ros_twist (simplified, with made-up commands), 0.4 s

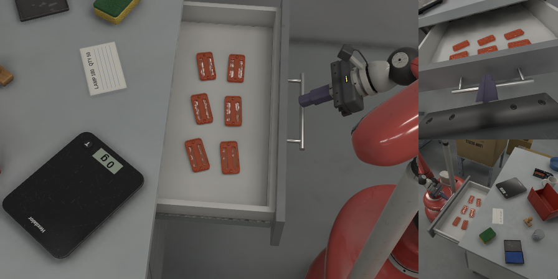R 237 311 64, -4 82 -58, 100 6 1, 0. Camera -602 462 1240, 52 3 -85, 8 -100 1

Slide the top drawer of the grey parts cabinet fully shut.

twist: {linear: {x: -0.001, y: 0.009, z: -0.006}, angular: {x: 0.00, y: 0.02, z: -0.02}}
gripper: {position: 0.000}
